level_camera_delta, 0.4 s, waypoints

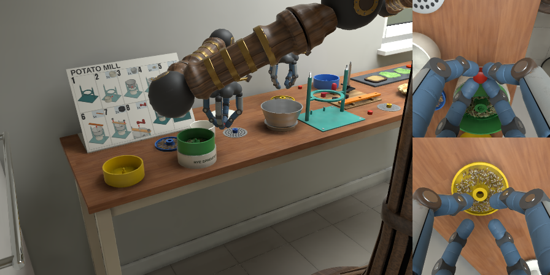R 334 555 1751, 0 100 -1, -73 -1 -69, 39, tips 0 -29 179, 29 0 179, 0 29 179, -29 0 179. L 36 531 1255, -1 100 0, 97 1 -25, 15, tips 0 16 178, 18 0 178, 0 -18 178, -16 0 178. Base. Camera 642, -2 42 91, 100 4 0

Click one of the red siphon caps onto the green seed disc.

R500500500501500500501t500501499i500500500m500500500r500500500 L437450464500500500486t500489494i483500491m500516491r517500490 B500500500
